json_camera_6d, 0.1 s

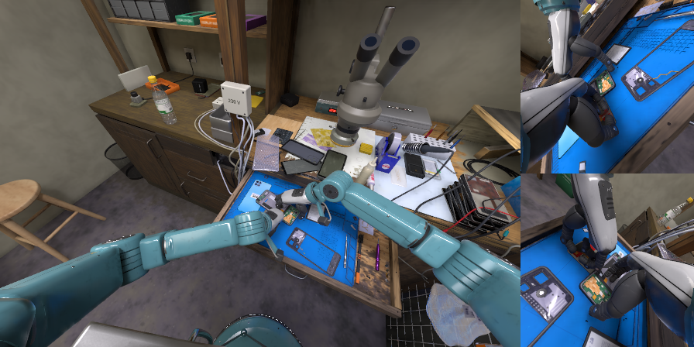R 108 140 628, 4 67 74, -88 -32 34, 64, tips 15 8 124, 21 88 126, 4 86 125. L 44 198 604, -1 67 74, -54 62 -57, 3, tips 18 -34 106, 18 -60 107, 6 -43 74. Base. Camera 585, 0 -66 -75
{"right": {"position": [0.108, 0.140, 0.628], "rotation": [-0.468, 0.666, -0.581, -0.883, -0.325, 0.340], "gripper": 0.064, "thumb": [0.015, 0.008, 0.124], "index": [0.021, 0.088, 0.126], "middle": [0.004, 0.086, 0.125]}, "left": {"position": [0.044, 0.198, 0.604], "rotation": [0.838, 0.411, -0.358, -0.545, 0.618, -0.566], "gripper": 0.003, "thumb": [0.018, -0.034, 0.106], "index": [0.018, -0.060, 0.107], "middle": [0.006, -0.043, 0.074]}, "base": [0.000, 0.000, 0.000]}

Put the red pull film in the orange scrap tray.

{"right": {"position": [0.109, 0.148, 0.634], "rotation": [-0.467, 0.662, -0.586, -0.882, -0.303, 0.361], "gripper": 0.069, "thumb": [0.015, 0.007, 0.124], "index": [0.022, 0.092, 0.126], "middle": [0.003, 0.091, 0.127]}, "left": {"position": [0.044, 0.197, 0.608], "rotation": [0.838, 0.412, -0.357, -0.545, 0.620, -0.565], "gripper": 0.004, "thumb": [0.018, -0.032, 0.106], "index": [0.018, -0.061, 0.107], "middle": [0.006, -0.043, 0.074]}, "base": [0.000, 0.000, 0.000]}
